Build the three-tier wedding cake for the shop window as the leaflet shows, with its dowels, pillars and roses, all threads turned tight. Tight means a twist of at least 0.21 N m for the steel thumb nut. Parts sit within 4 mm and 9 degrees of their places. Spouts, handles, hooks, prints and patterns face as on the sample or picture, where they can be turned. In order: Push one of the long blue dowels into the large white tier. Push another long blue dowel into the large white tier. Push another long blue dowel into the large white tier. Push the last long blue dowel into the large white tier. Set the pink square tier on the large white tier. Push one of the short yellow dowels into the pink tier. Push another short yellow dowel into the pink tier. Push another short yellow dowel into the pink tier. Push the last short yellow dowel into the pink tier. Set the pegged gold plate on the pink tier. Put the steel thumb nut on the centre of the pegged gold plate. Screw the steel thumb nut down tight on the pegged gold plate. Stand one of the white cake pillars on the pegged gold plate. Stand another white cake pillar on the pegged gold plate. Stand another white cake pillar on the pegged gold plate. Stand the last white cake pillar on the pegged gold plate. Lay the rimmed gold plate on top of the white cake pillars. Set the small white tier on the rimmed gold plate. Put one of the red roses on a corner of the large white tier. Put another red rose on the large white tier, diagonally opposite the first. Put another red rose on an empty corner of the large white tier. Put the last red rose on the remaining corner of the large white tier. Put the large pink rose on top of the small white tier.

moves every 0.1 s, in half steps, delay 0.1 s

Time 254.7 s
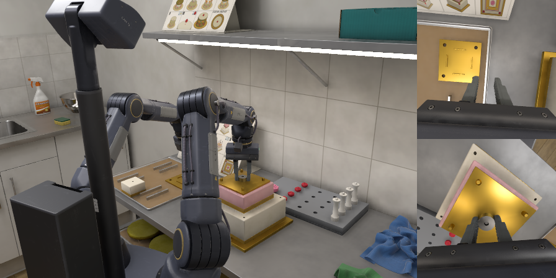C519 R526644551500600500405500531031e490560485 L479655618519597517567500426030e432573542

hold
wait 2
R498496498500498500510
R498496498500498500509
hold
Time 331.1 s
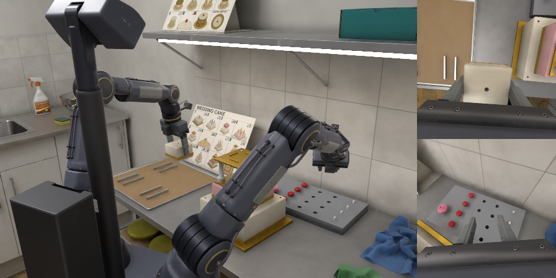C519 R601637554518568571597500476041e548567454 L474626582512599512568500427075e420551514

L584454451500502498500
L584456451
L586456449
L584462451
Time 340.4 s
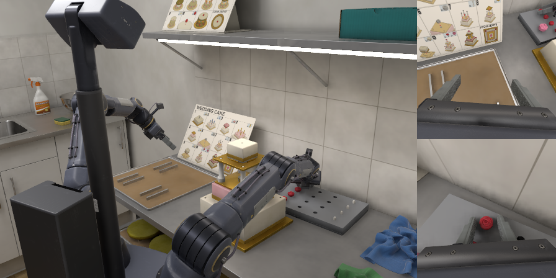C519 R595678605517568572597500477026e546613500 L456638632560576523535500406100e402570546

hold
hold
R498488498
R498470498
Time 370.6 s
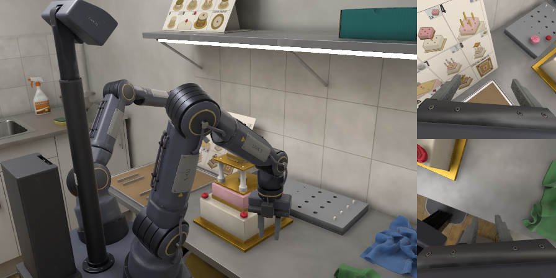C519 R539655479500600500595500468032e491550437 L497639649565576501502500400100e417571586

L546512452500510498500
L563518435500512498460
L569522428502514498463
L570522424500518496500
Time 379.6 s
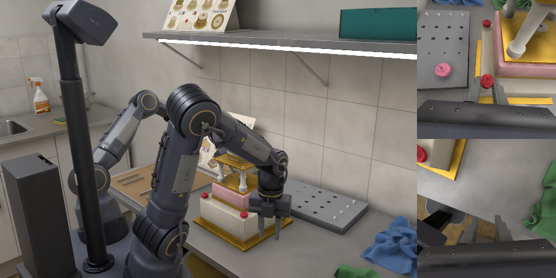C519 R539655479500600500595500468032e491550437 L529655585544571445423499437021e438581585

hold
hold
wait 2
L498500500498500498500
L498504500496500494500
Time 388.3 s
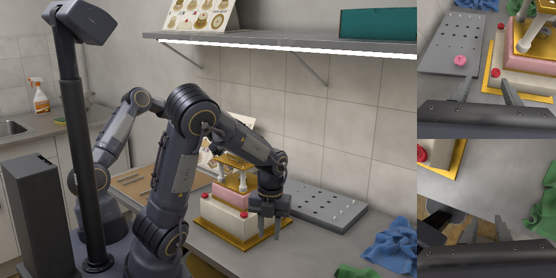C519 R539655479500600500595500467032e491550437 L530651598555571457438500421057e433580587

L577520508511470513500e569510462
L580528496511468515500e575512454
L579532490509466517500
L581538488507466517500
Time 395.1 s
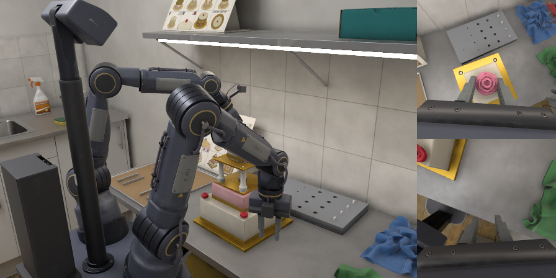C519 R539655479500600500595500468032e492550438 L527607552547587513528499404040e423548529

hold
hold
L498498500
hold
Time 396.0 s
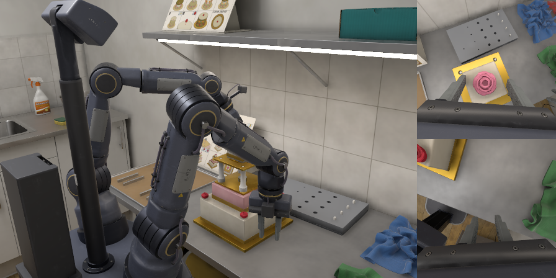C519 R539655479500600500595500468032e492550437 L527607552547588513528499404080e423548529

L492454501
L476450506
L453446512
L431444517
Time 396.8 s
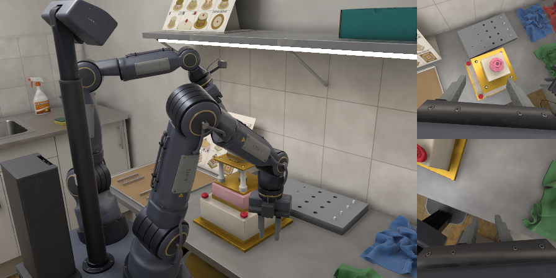C519 R539655479500600500595500468032e492550438 L505584558547587513528499404080e401545536

L449488514
L472498506
L488500501
hold
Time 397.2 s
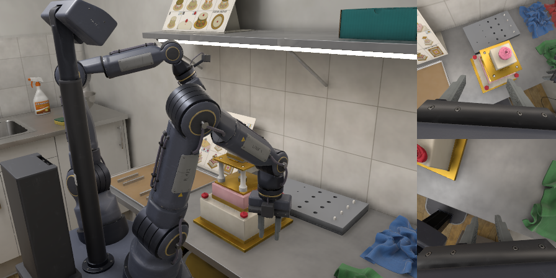C519 R539655479500600500595500467032e492550438 L498583560547587513528499404080e395545540

hold
hold
L510506497498496502520
L524514494498490506500e540496473
L541524491497484510500e567496459
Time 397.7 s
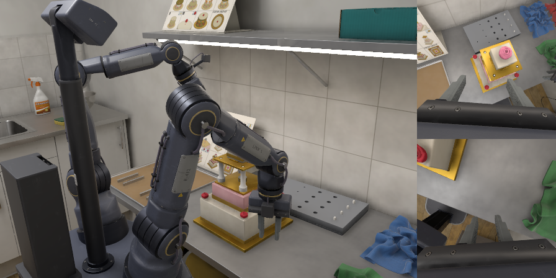C519 R539655479500600500595500467032e492550438 L500584559545588513530499405080e399545537

L551530486495478514500
L553534488493474517500
L549532488493474517500
L547532488491476517500
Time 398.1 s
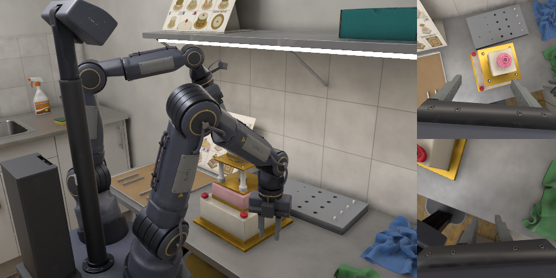C519 R539655479500600500595500468032e492550438 L511591557532593516546500411100e419547528

L547534488491476515500
L549538488489476515500
L547540486489476513500
L537536489493482511500
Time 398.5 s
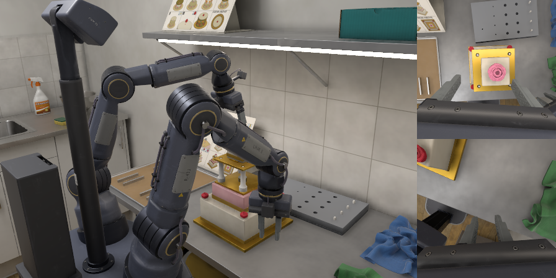C519 R539655479500600500595500468032e492550437 L522599554518597514562500421100e439554526

L522526494494488506500
L506514498
hold
hold
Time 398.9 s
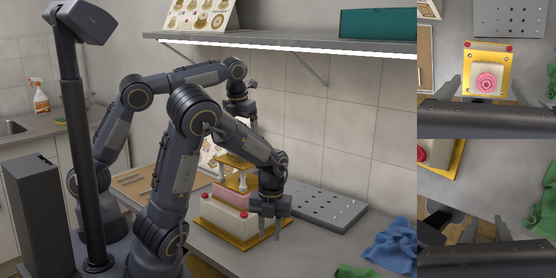C519 R539655479500600500595500468032e492550437 L527604553512599511568500426100e444558526

hold
L496516498
L496534498
L496546498
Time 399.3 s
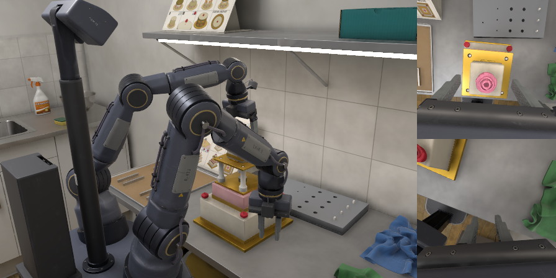C519 R539655479500600500595500467032e492550437 L527608553513599511567500426100e444557526

L496550500
L496544500
L496528500
L496514500
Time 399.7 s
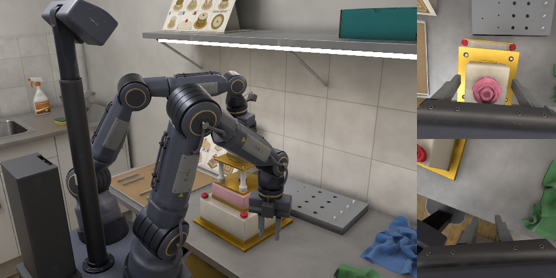C519 R539655479500600500595500467032e492550437 L527616553513599511567500426100e443557525

hold
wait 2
L498498500500500500471
hold
hold
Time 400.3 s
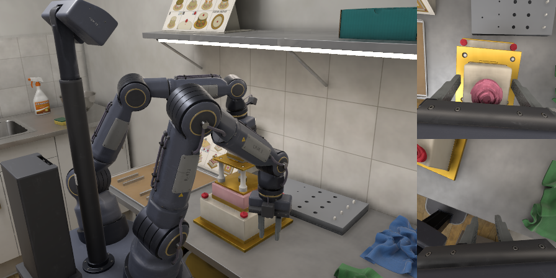C519 R539655479500600500595500468032e492550437 L527618553513599512567500426099e444557525

L496498500
hold
hold
hold
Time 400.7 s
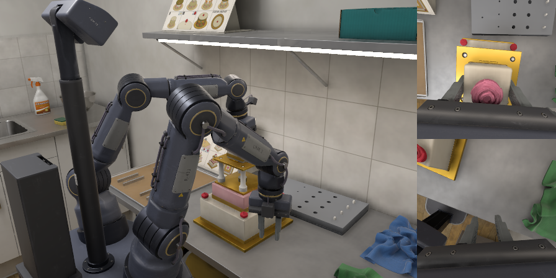C519 R539655479500600500595500468032e492550437 L527618553513599512567500426075e443557525

hold
L498498498500500500494
L498498496
L498498496
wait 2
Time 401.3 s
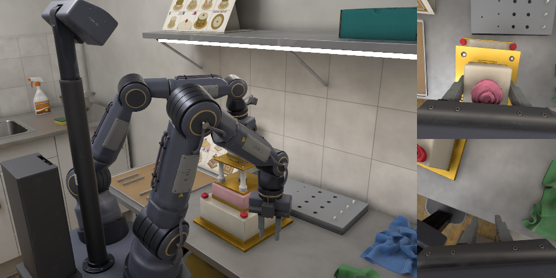C519 R539655479500600500595500468032e492550437 L527618552512599512567500426075e444557525

hold
hold
L496498500500500498525
hold
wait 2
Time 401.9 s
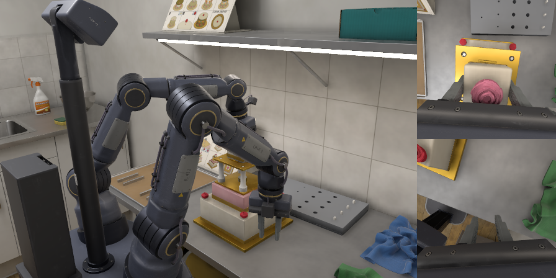C519 R539655479500600500595500468032e492550437 L527617552513598511567500426089e443557525

hold
hold
L498490498
L498474498
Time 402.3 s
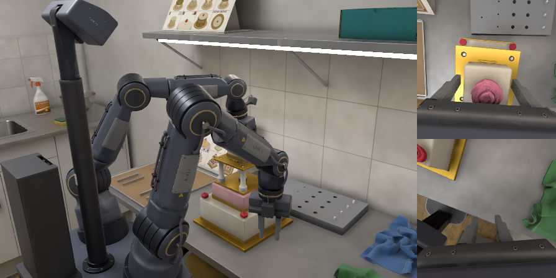C519 R539655479500600500595500468032e492550437 L527617552513598511567500426100e443557525

L496458500
L496446502
L494444500
L490448499
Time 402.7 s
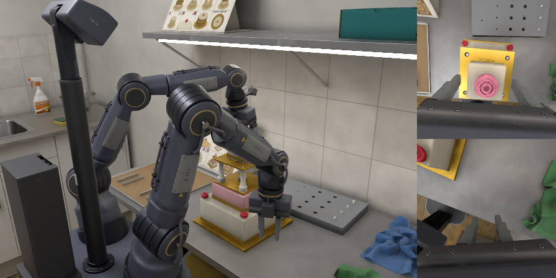C519 R539655479500600500595500468032e492550437 L527607552513598511567500426100e443557526

L468456497
L437462493e447472488
L413470489e421462486
L403478486
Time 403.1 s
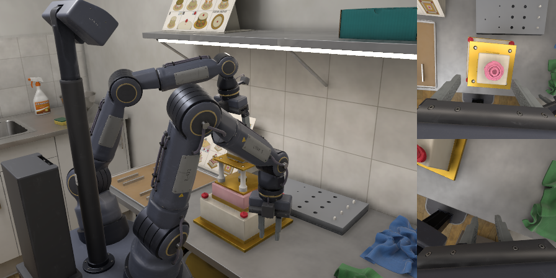C519 R539655479500600500595500468032e491550437 L513598550514598511567499426100e432551524

L399486488
L399492488
L399500488
L401512488
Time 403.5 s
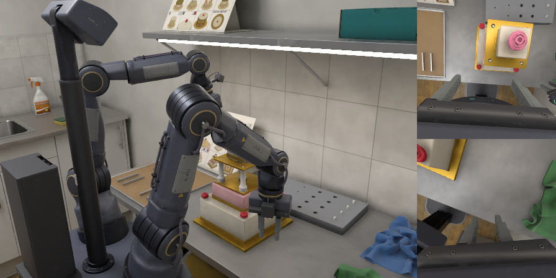C519 R539655479500600500595500468032e492550438 L494597548514598511567499426100e408545527

L421522490
L451528494
L478522496
hold
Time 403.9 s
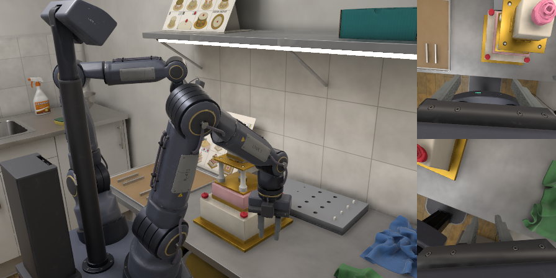C519 R539655479500600500595500467032e492550438 L482602546513598511567499426100e396545533

L498500498
L498500500
hold
hold
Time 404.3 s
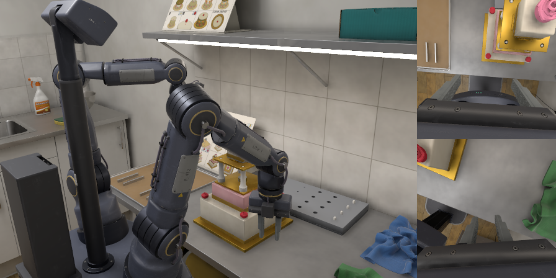C519 R539655479500600500595500468032e492550438 L482603546513598511567500426100e396545533

hold
hold
hold
hold
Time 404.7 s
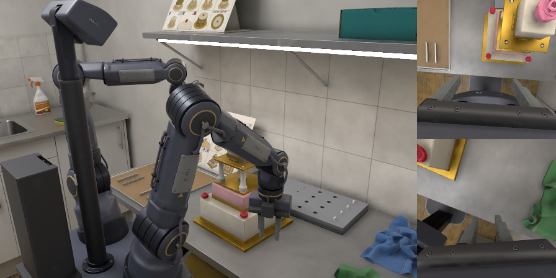C519 R539655479500600500595500468032e492550438 L482603546513598511567500426100e396545533

hold
hold
hold
hold
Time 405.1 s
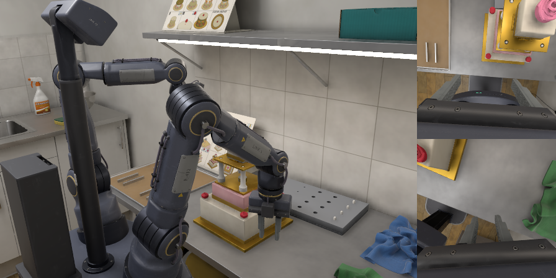C519 R539655479500600500595500468032e492550438 L482603546513598511567500426100e396545533

done
